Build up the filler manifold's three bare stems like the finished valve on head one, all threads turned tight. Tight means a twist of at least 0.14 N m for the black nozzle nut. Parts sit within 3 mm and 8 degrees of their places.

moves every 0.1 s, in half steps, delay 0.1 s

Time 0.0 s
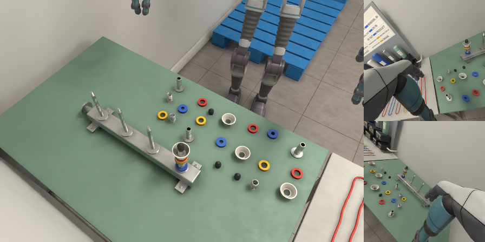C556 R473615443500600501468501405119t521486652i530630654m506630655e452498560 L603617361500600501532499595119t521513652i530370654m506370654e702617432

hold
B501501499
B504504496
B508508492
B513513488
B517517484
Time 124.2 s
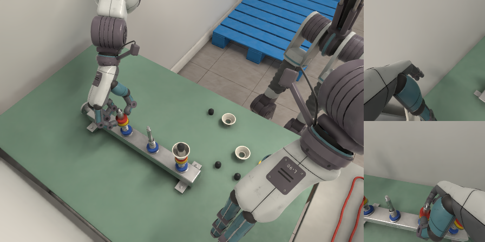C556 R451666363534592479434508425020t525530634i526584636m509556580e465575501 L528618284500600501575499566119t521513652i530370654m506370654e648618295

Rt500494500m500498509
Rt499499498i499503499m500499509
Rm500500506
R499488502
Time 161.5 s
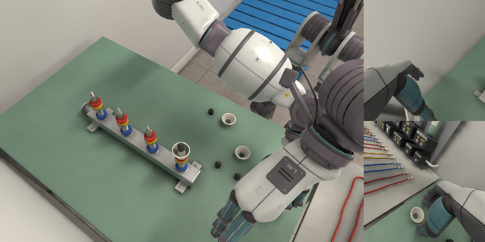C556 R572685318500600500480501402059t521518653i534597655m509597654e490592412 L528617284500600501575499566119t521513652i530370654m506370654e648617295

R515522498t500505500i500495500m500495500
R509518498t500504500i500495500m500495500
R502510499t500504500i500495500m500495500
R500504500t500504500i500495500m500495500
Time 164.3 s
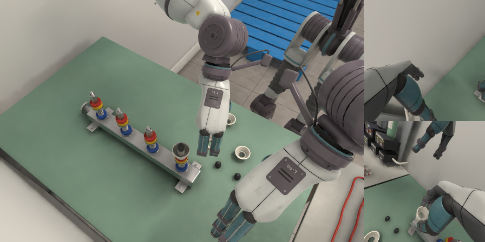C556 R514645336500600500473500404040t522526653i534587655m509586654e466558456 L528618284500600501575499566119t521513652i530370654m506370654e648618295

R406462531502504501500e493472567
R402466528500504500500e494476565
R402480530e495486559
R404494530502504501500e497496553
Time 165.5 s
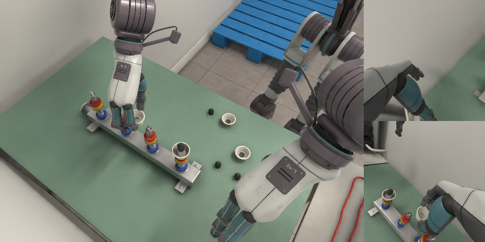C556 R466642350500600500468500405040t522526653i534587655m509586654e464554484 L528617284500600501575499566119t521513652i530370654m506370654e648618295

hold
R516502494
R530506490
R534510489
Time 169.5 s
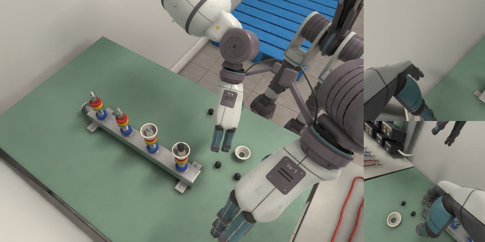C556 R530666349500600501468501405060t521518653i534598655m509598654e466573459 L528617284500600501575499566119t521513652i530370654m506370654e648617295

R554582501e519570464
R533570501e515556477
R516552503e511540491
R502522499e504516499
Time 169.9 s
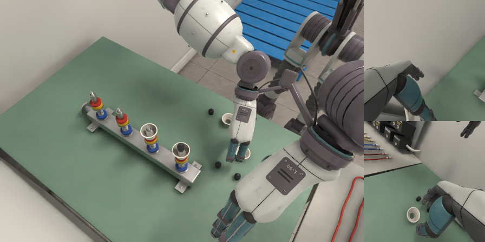C556 R540682350500600501468501405060t521518653i534598655m509598654e470588451 L528618284501600501575499566119t521513652i530370654m506370654e648618295

Re502506501
R502502501
hold
hold
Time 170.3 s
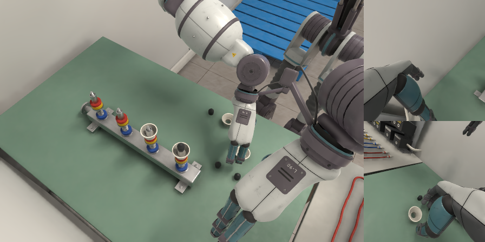C556 R540684350500600501468501405060t521518653i534598655m509598654e470590451 L528617284500600501575499566119t521513652i530370654m506370654e648617295

R507504498
R514506496t500504500i500498500m500499500
R521512494t500507500i500495500m500495500
R521518494i500495500
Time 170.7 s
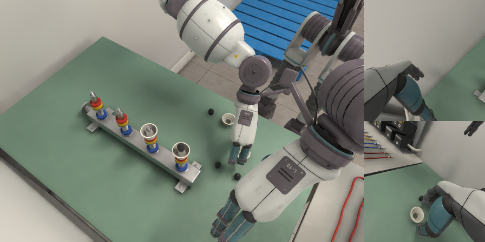C556 R542685349500600501468501405057t521520653i534597655m509597654e471591450 L528617284500600501575499566119t521513652i530370654m506370654e648617295

R516522496t500505500i500494500m500495500e508516486
R507518498t500504500i500494500m500495500e505510491
R501510498i500494500e503506497
Rt500504500i500494500m500496500e502504501
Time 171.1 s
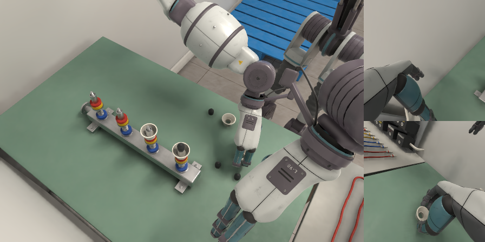C556 R545689348500600501468501405045t521525653i534590655m509591654e473594447 L528617284500600501575499566119t521513652i530370654m506370654e648617295

Rt500499500i500499500m500496501
Rm500496501
Rt500503499i499497499m500500499
Rt501509499i499494499m500499499
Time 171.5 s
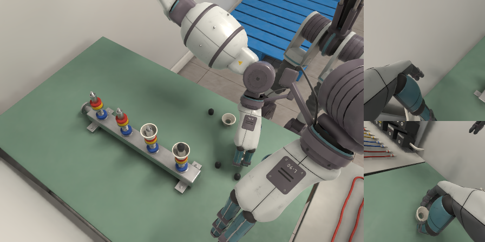C556 R545689348500600501468501405043t521524653i534588655m509587655e473595447 L528617284500600501575499566119t521513652i530370654m506370654e648617295

Rt501512499i499494499m500498499
Rt501512498i500494499m500497499
R499498502i499493499m500496499
R493484502t501511498
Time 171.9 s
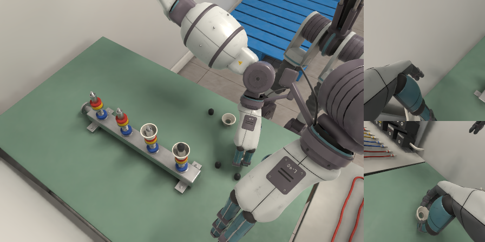C556 R545689348500600501468501405040t521527653i534588655m509587654e473595447 L528617284500600501575499566119t521513652i530370654m506370654e648617295

R480468505500502500500i499492498
R453452511500504500500e479454536
R432444520500506500500e472442554
R415440525500508500500e472438569
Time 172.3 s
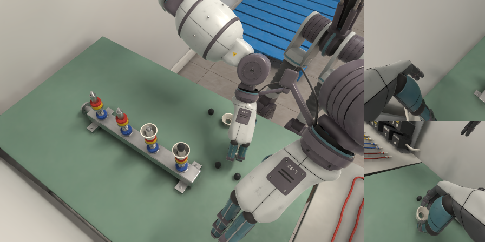C556 R540683349500600501467501406040t521527653i534587655m509587654e470590451 L528618284500600501575499566119t521513652i530370654m506370654e648617295

R409446527500508500500e476444574
R404446528500508500500e479444577
R404452528501510498500e484450577
R404454528500510500500t501512498m500495499e489454574
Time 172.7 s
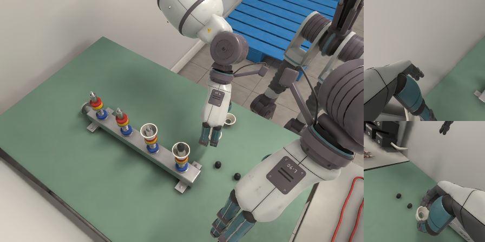C556 R518670356500600500460500408040t521527653i534587655m509587654e465577467 L528618284500600501575499566119t521513652i530370654m506370654e648617295

R402452528500510500500e494454571
R402454528502510501500e497458568
R402454528502510501500e500462565
R402454528500512500500e502464563
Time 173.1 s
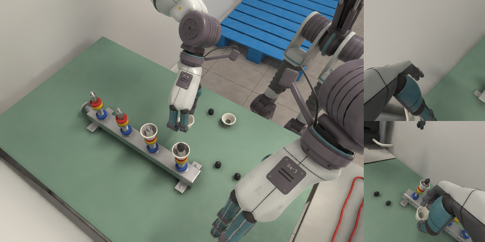C556 R500661361500600500454500411040t521527653i534587655m509587655e463568483 L528617284500600501575499566119t521513652i530370654m506370654e648618295

R402456530500512500500t501510498i499493499m500497498e504466557
R402456530502510501500t501512498i499492499m500496498e505470556
R400458529502510501500t501510498i499493499e507474554
R400458527499512502500t501512498e508476544
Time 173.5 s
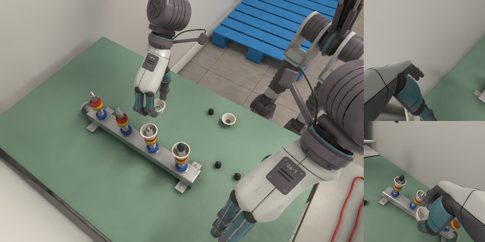C556 R478651367500600501447501415040t521527653i534587655m509587654e464561496 L528618284500600501575499566119t521513652i530370654m506370654e648618295

R400462529499512502500i499492498e509480542
R399472531500510500500e508488538
R396470528500510500500e507486533
R395480530500510500500e505490524
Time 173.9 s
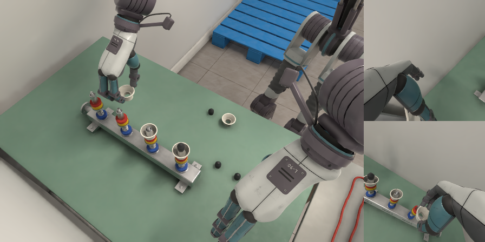C556 R454642374500600500440500420040t521527653i534587655m509587654e466556505 L528617284500600501575499566119t521513652i530370654m506370654e648617296

R395486530499508502500e505496520
R397492530499508502500e504498516
R406502529502508501500
R427508522
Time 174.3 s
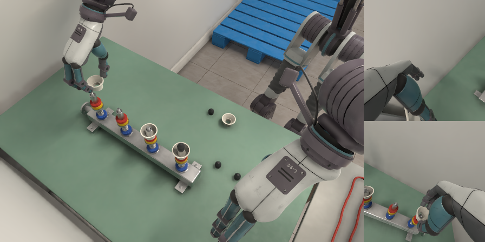C556 R431640380500600500435500424040t521527653i534587655m509587654e467555510 L528617284500600501575499566119t521513652i530370654m506370654e648617295

R450508515499502502500
R475506507
hold
hold
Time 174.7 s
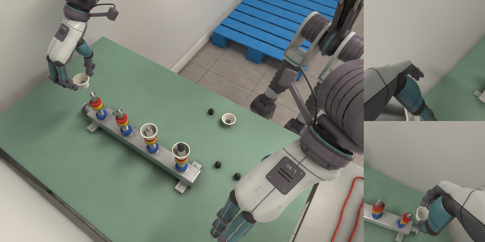C556 R422642383500600500434500425040t521527653i534587655m509587654e467556510 L528618284500600501575499566119t521513652i530370654m506370654e648617295

hold
R512502489
R525506480
R528510477
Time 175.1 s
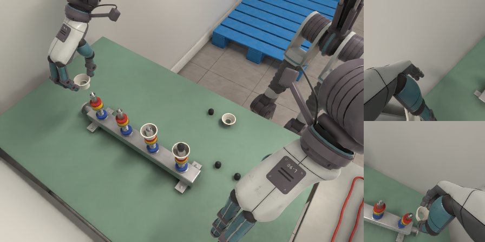C556 R424642381500600500434500425040t521527653i534587655m509587654e467556510 L528617284500600501575499566119t521513652i530370654m506370654e648617295

R522512481e496498484
R514516489
R505520497
R500524500
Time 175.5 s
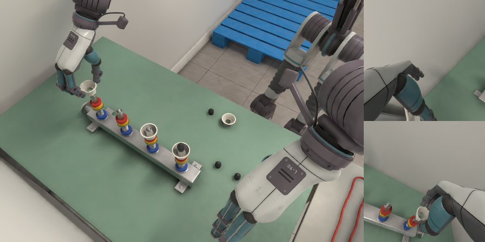C556 R428645378500600501434500425040t521527653i534587655m509587654e466557507 L528618284500600501575499566119t521513652i530370654m506370654e648618295

R500526500
R500528500
R500532500
R500532500
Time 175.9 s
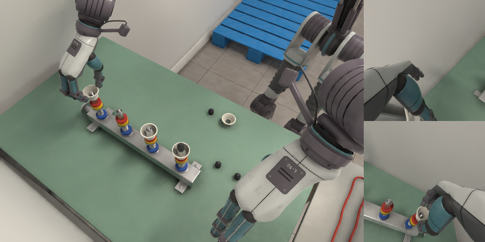C556 R428650378500600501434500425040t521527653i534587655m509587654e466559506 L528617284500600501575499566119t521513652i530370654m506370654e648618295

R500526500t501509498i499494499m499497499
R500518500t500503500i500498500m500499500e500502494
R500512500t500499500i500501500m500501500
hold
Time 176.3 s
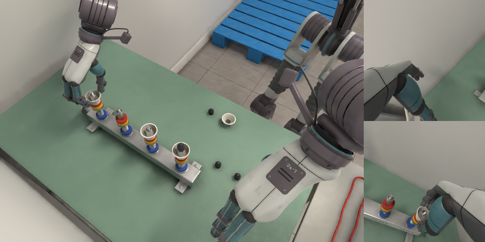C556 R428655378500600500434500425041t521525653i534587655m509587654e465562505 L528617284500600501575499566119t521513652i530370654m506370654e648617295

Ri500501500m500501500
Rt500499500i500501500m500501500
Rt500497500i500503500m500503500
R500500500t500493500i500508500m500507500
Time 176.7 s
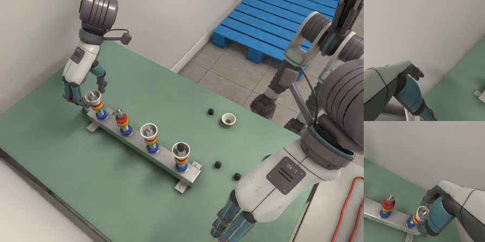C556 R428656378500600501434500425044t521524653i534589655m509589654e465562504 L528618284500600501575499566119t521513652i530370654m506370654e648617296

Rt501493500i500509500m500509500
R500498500t501496500
R502486501
R506468500
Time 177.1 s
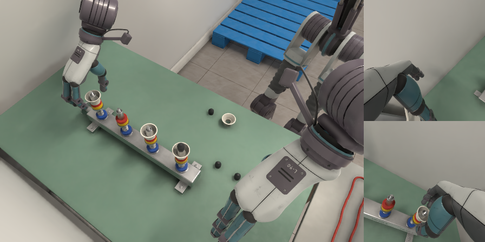C556 R428656378500600501434500425060t521518653i534598655m509598654e465562504 L528617284500600501575499566119t521513652i530370654m506370654e648617296

R518456501500498500500
R533456501
R549468502500494500500e504482516
R565482500500492500500
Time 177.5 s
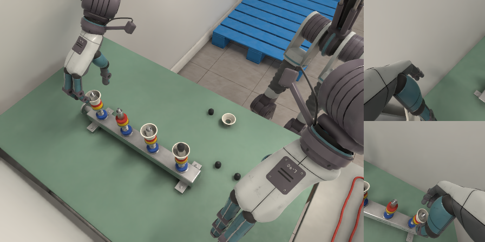C556 R432648378500600500435500424060t521518653i534598655m509598654e466559507 L528617284500600501575499566119t521513652i530370654m506370654e648617296

R583502501501490498500
R598516501501488498500
R603530503501486498500e501510504
R601538503500484500500e500512500
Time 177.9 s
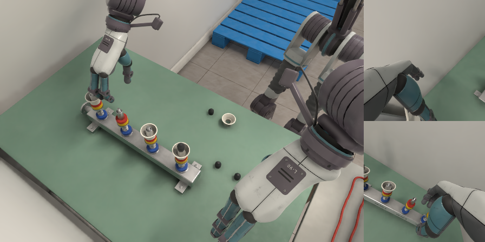C556 R449647379500600500440500420060t521518653i534598655m509598654e467559511 L528617284500600501575499566119t521513652i530370654m506370654e648617295

R599542502500482500500e499518498
R599546502501482498500e498524493
R599548502501482498500e497526489
R599546502501482498500e496526484
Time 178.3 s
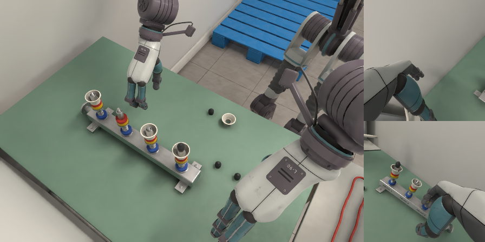C556 R474658380499600500452500412060t522518653i534598655m509598654e466562510 L528618284500600501575499566119t521513652i530370654m506370654e648618295

R599546502501482498500e496528478
R599548502500484500500e497534476
R598546501500484500500e497536474
R599548502501484498500e496540470
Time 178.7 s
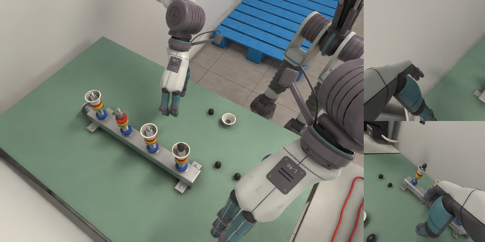C556 R495667380499600500464500407060t522518653i534598655m509598654e466569506 L528617284500600501575499566119t521513652i530370654m506370654e648617295

R599548502501484498500e496542465
R598546501500484500500e499544462
R596544501500486500500e502548459
R593542502498488499500e502550457
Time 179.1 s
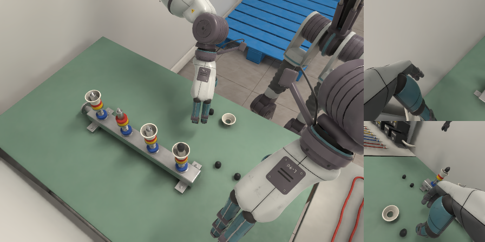C556 R516677381499600501475500403060t522518653i534598655m509598654e465578498 L528617284500600501575499566119t521513652i530370654m506370654e648617295

R576536504501492498500
R552524501501496498500
R525510499
R508506500
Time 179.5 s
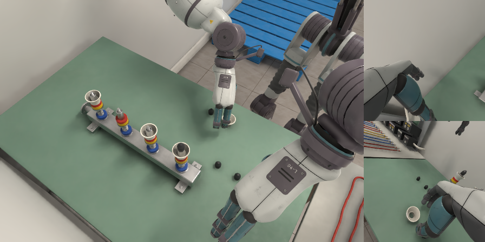C556 R531684381500600501480501402060t522518653i534598655m509598654e466587490 L528617284500600501575499566119t521513652i530370654m506370654e648618295

hold
R500500500
hold
R506502500
R513506498t500503500i499498500
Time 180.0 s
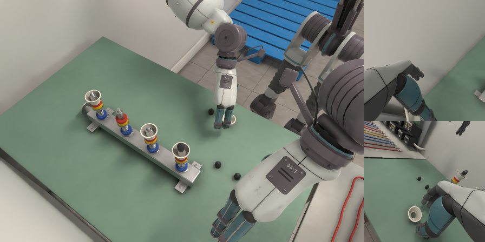C556 R531684381500600501480501402060t522518653i534598655m509598654e466588490 L528617284500600501575499566119t521513652i530370654m506370654e648618295

R520512497t500507500i499495500m500496501
R524518497i500494500
R520522497t500505500i500494500m500495500
R511520499t500504500i500494500m500494500
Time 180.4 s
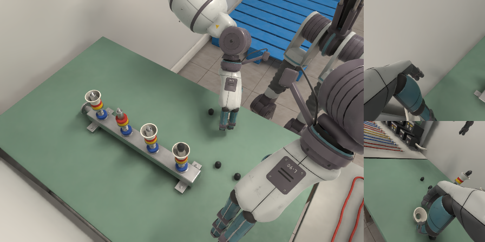C556 R536687381500600501480501402050t522524653i534593655m509595655e466592487 L528617284500600501575499566119t521513652i530370654m506370654e648618295

R502512501i500494500m500494500
Rt500503500i500494500m500495500
R500502500t500499500i500499500m500494500
Rm500494500
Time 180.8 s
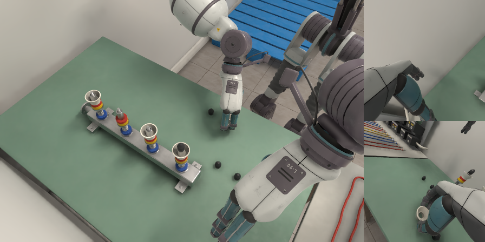C556 R536689381500600501480501402042t521525654i534588655m509588655e467594486 L528617284500600501575499566119t521513652i530370654m506370654e648618295

Rt500502499i500497499m500499499
Rt500509499i500495499m500500499
Rt500510499i500495499m500500499
Rt501510499i499495499m500498499
